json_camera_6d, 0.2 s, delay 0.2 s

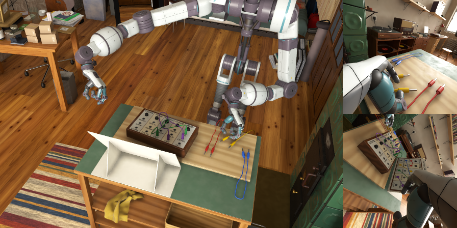R -425 -69 1638, -30 92 24, 85 37 -37, 35, tips 23 20 140, 23 96 141, 9 54 93. L 319 128 1728, -51 85 12, -70 -49 52, 12, tips 24 -35 133, 26 -81 135, 8 -54 93. Base. Camera 2044, 4 -75 -66
{"right": {"position": [-0.425, -0.069, 1.638], "rotation": [0.430, -0.092, 0.898, 0.852, 0.370, -0.370], "gripper": 0.035, "thumb": [0.023, 0.020, 0.140], "index": [0.023, 0.096, 0.141], "middle": [0.009, 0.054, 0.093]}, "left": {"position": [0.319, 0.128, 1.728], "rotation": [-0.502, -0.181, -0.846, -0.698, -0.492, 0.520], "gripper": 0.012, "thumb": [0.024, -0.035, 0.133], "index": [0.026, -0.081, 0.135], "middle": [0.008, -0.054, 0.093]}, "base": [0.000, 0.000, 0.000]}

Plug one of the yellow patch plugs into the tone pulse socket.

{"right": {"position": [-0.425, -0.069, 1.638], "rotation": [0.430, -0.092, 0.898, 0.852, 0.370, -0.370], "gripper": 0.035, "thumb": [0.023, 0.019, 0.140], "index": [0.023, 0.096, 0.141], "middle": [0.009, 0.054, 0.093]}, "left": {"position": [0.314, 0.138, 1.727], "rotation": [-0.552, -0.219, -0.805, -0.623, -0.533, 0.573], "gripper": 0.012, "thumb": [0.024, -0.035, 0.133], "index": [0.026, -0.081, 0.135], "middle": [0.008, -0.054, 0.093]}, "base": [0.000, 0.000, 0.000]}
